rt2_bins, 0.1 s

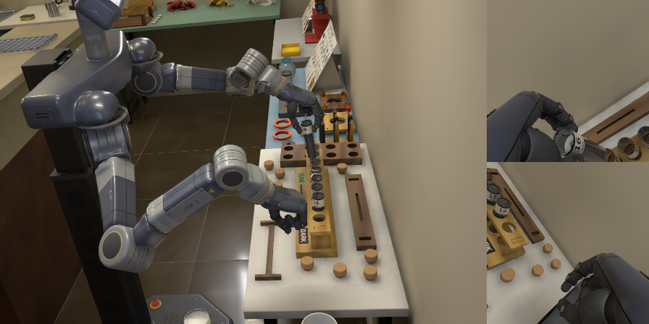R 512 -381 217, 0 0 -100, 91 40 0, 0, tips 17 47 121, 21 73 125, 5 33 83, -10 40 66, -21 39 59. L 572 10 271, 12 1 -99, -99 0 -12, 25, tips 15 -26 125, 24 -65 126, 6 -66 126, -10 -42 56, -22 -42 51. Base. Camera 553 -1297 929, -11 86 -50, 99 7 -11

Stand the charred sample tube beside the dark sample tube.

0 128 128 128 128 128 128 254 128 128 128 128 128 128 128 128 128 128 128 128 128 128 128 128 108 130 127 126 128 229 128 128 128 128 128 128 128 128 128 128 128 128 128 128 128 128 128 128
